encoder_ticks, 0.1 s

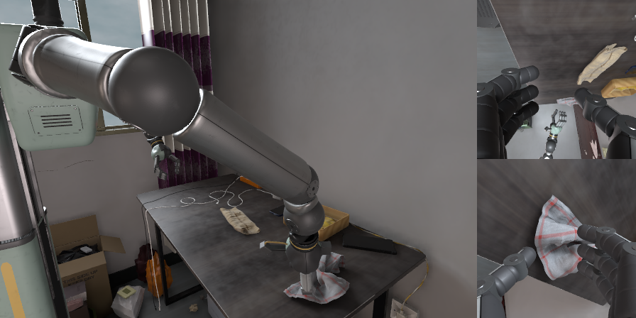R joints 65 70 -100 82 -34 11 46, 532 -436 819, 29 33 -90, 47 77 43, 46, tips 0 -33 145, 23 31 146, 0 31 147, -23 31 147. L joints 88 91 -121 119 -35 15 -62, 379 304 923, 17 -60 -78, 98 10 14, 40, tips 0 30 145, 23 -28 146, 0 -28 146, -23 -27 147. Torso joints 815. Base. Camera 151 -872 1255, 43 87 -23, 89 -45 -4
2787,2840,911,2980,1657,2176,2570,46,0,-33,145,23,31,146,0,31,147,-23,31,147,3052,3078,671,3404,1645,2215,1338,40,0,30,145,23,-28,146,0,-28,146,-23,-27,147,815,0,0,2048

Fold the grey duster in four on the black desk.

2751,2827,919,2949,1685,2192,2615,45,0,-33,145,23,31,146,0,31,147,-23,30,147,3052,3078,671,3404,1645,2215,1338,40,0,29,145,23,-28,146,0,-28,146,-23,-28,147,815,0,0,2048
